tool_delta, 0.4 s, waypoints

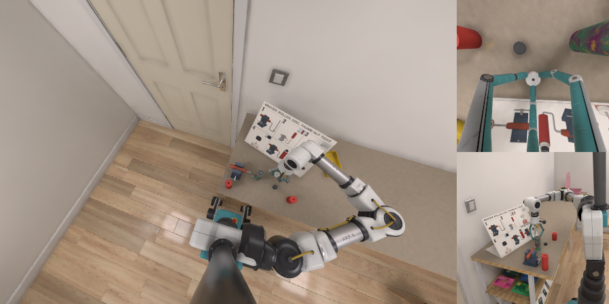R 290 908 209, 0 100 0, -45 0 90, 28, tips 0 -20 198, 18 11 199, -18 11 199. Base. Camera 945, -1 93 36, 100 1 0

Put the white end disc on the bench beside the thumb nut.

R498499527500499505486t500512496i483491494m515490494 B500500500
